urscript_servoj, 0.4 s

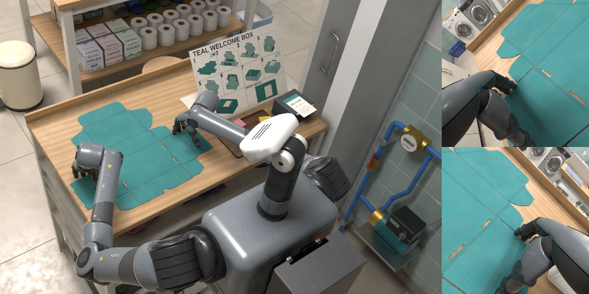R joints 38 29 -31 74 34 -70 22, 681 -211 28, -19 -3 -98, 97 13 -19, 96, tips 17 -13 122, 29 106 123, 6 108 125, -18 107 121. L joints 36 28 -35 80 30 -73 32, 661 172 28, -19 2 -98, -98 8 19, 96, tips 17 13 122, 29 -106 123, 6 -107 125, -18 -107 121. Torso joints 745. Base. Camera -357 536 1357, 51 -45 -73, -57 -81 10
servoj([0.6639, 0.5049, -0.5431, 1.2846, 0.5875, -1.2218, 0.3859]) # right
rq_move(0) # right
set_thumb([0.017, -0.013, 0.122]) # right
set_index([0.029, 0.106, 0.123]) # right
set_middle([0.006, 0.108, 0.125]) # right
set_ring([-0.018, 0.107, 0.121]) # right
servoj([0.6367, 0.4897, -0.6069, 1.3880, 0.5205, -1.2721, 0.5538]) # left
rq_move(0) # left
set_thumb([0.017, 0.013, 0.122]) # left
set_index([0.029, -0.106, 0.123]) # left
set_middle([0.006, -0.107, 0.125]) # left
set_ring([-0.018, -0.107, 0.121]) # left
set_torso([0.745])
set_base([0.000, 0.000, 0.0000])

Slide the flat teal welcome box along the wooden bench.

servoj([0.5224, 0.5610, -0.5451, 1.5287, 0.5458, -1.2962, 0.4818]) # right
set_index([0.029, 0.106, 0.124]) # right
set_middle([0.006, 0.105, 0.125]) # right
servoj([0.5007, 0.5591, -0.5879, 1.6035, 0.4994, -1.3339, 0.5971]) # left
set_middle([0.006, -0.105, 0.126]) # left
set_base([0.000, 0.000, -0.0002])
